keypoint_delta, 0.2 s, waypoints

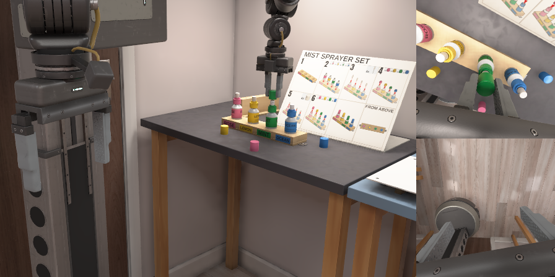R -180 216 572, 0 100 0, -52 0 -86, 110. L 219 300 1499, 0 100 0, 84 0 -55, 26. Base. Camera 447, 0 29 96, 100 -1 0

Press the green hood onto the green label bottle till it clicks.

R500500500 L500519500480500513521500486 B500500500
